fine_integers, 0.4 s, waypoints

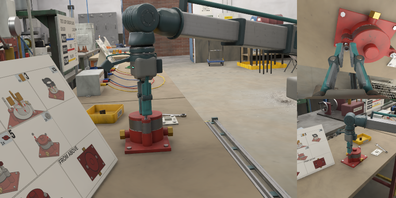R 792 416 109, 0 0 -100, 24 -97 0, 12. Base. Camera 829 1253 302, -5 -98 -20, -100 7 -5
79160,41632,10913,-31182,-3812,-45,1228,0,0,0

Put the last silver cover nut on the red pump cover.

79143,41654,10228,-31192,-3810,-63,50,3,-10,0
